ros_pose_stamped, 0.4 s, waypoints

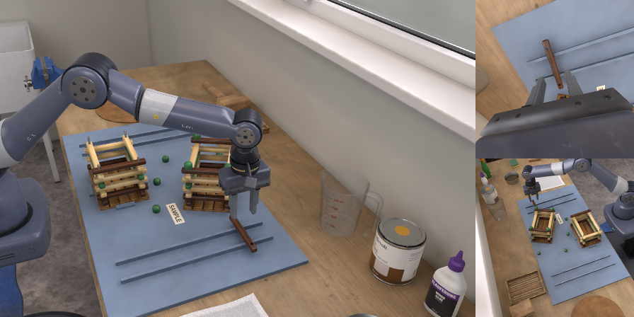R 616 -288 104, 0 0 -100, -100 1 0, 40. Base. Camera 237 -1071 794, 36 77 -53, 91 -41 2
pose: {position: {x: 0.6164, y: -0.2880, z: 0.1041}, orientation: {x: -0.704, y: 0.710, z: 0.001, w: 0.001}}
gripper: {position: 0.0399}
base: {forward: 0.0000, left: 0.0000, turn_left: 0.000}

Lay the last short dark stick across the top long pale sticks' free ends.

pose: {position: {x: 0.6180, y: -0.2890, z: 0.0524}, orientation: {x: -0.709, y: 0.705, z: 0.000, w: 0.002}}
base: {forward: 0.0001, left: 0.0002, turn_left: 0.000}
